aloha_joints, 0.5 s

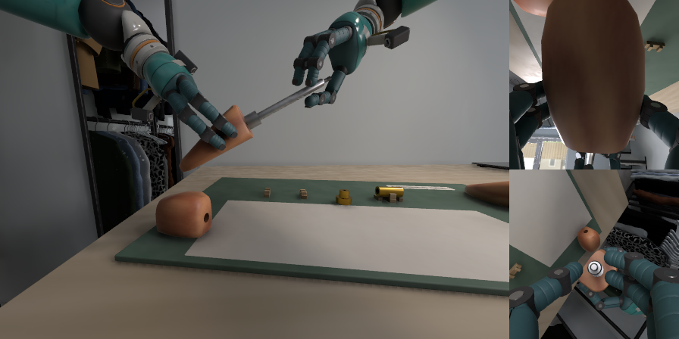R joints 143 68 -110 85 -16 77 72, 495 -84 214, -36 63 -69, -60 41 69, 21, tips 0 -20 145, 12 18 146, -12 18 147. L joints 128 76 -94 110 -42 44 39, 494 44 144, -2 -72 -70, 100 -3 0, 75, tips 0 47 145, 12 -46 146, -12 -43 146. Torso joints 345. Base. Head 0 10. Camera 183 0 143, 98 0 -18, 0 -100 0
[2.237, 1.326, -1.646, 1.914, -0.730, 0.762, 0.682, 0.59, 0.000, 0.047, 0.145, 0.012, -0.046, 0.146, -0.012, -0.043, 0.146, 2.500, 1.181, -1.913, 1.487, -0.282, 1.343, 1.251, 0.17, 0.000, -0.020, 0.145, 0.012, 0.018, 0.146, -0.012, 0.018, 0.147, 0.345, 0.000, 0.000, 0.000, 0.000, 0.176]

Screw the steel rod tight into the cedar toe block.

[2.235, 1.326, -1.646, 1.914, -0.729, 0.760, 0.680, 0.47, 0.000, 0.001, 0.131, 0.012, -0.008, 0.137, -0.012, -0.005, 0.136, 2.629, 1.377, -1.828, 1.934, -0.844, 0.962, 0.774, 0.17, 0.000, -0.020, 0.145, 0.012, 0.018, 0.146, -0.012, 0.018, 0.147, 0.346, 0.000, 0.000, 0.000, -0.001, 0.177]
